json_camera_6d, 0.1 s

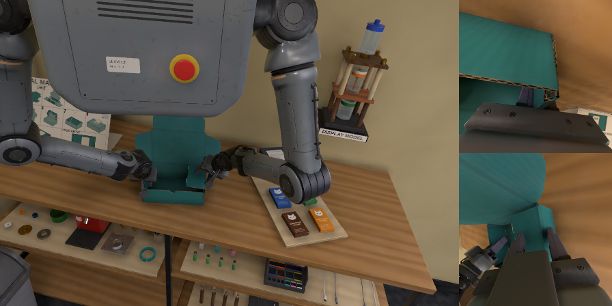R -101 80 1175, -52 30 80, 81 47 35, 47. L -327 117 1195, -11 41 90, -99 -6 -9, 14. Base. Camera 836, 10 -82 -57
{"right": {"position": [-0.101, 0.080, 1.175], "rotation": [0.272, -0.832, 0.484, 0.813, 0.468, 0.347], "gripper": 0.047}, "left": {"position": [-0.327, 0.117, 1.195], "rotation": [-0.018, 0.908, -0.419, -0.994, -0.063, -0.092], "gripper": 0.014}, "base": [0.000, 0.000, 0.000]}

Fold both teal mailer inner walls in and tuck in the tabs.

{"right": {"position": [-0.108, 0.082, 1.176], "rotation": [0.217, -0.872, 0.439, 0.890, 0.362, 0.279], "gripper": 0.047}, "left": {"position": [-0.328, 0.120, 1.196], "rotation": [-0.018, 0.913, -0.408, -0.994, -0.062, -0.093], "gripper": 0.012}, "base": [0.000, 0.000, 0.000]}
